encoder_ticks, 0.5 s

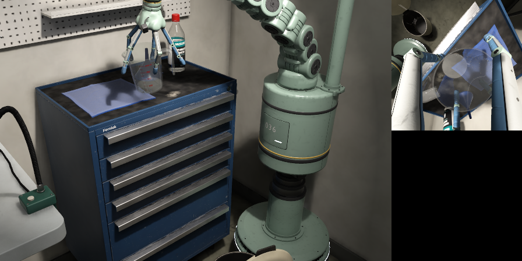R joints -3 16 14 2 -30 37 69, 522 -275 1117, 1 -18 -98, -20 -97 17, 106, tips 0 -55 191, 103 -33 189, 40 55 191, -32 44 191, -117 -38 183. Torso joints 114. Camera 1262 857 1561, -57 -68 -47, -76 65 0
2009,2234,2211,2073,1708,2469,2832,106,0,-55,191,103,-33,189,40,55,191,-32,44,191,-117,-38,183,114

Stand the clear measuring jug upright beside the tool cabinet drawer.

2251,2274,2164,2036,1909,2464,2945,92,0,-29,186,103,-34,189,13,30,188,-5,32,187,-119,-39,182,114
